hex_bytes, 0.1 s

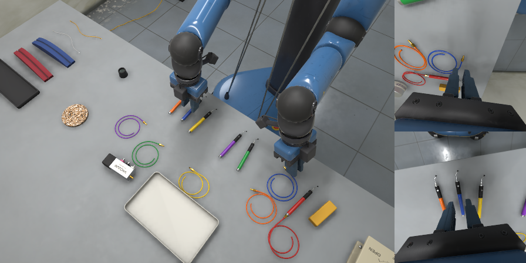R -39 678 460, -1 100 0, 80 0 -60, 25. L 237 674 251, 21 94 -27, 78 0 63, 13. Camera 1518, -2 88 48, 100 3 0

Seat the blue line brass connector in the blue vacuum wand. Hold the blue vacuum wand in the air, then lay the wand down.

7FD7FF806800800800BA98047FC809800800800DEE
